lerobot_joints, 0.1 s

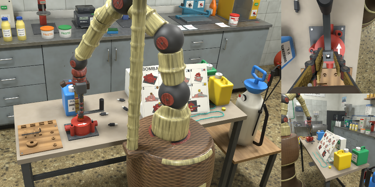R joints -39 12 38 97 1 32 125, 423 323 122, -1 1 -100, -100 -5 0, 27. Torso joints 295. Base. Camera -930 528 1012, 81 -32 -50, -33 -94 6
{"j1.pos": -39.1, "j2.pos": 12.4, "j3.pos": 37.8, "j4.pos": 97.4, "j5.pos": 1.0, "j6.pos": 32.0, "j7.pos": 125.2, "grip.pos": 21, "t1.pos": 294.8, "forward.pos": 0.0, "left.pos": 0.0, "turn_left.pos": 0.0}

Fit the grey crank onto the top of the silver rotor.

{"j1.pos": -38.8, "j2.pos": 12.4, "j3.pos": 38.1, "j4.pos": 97.6, "j5.pos": 1.7, "j6.pos": 31.4, "j7.pos": 124.4, "grip.pos": 14, "t1.pos": 294.8, "forward.pos": 0.0, "left.pos": -0.1, "turn_left.pos": 0.0}
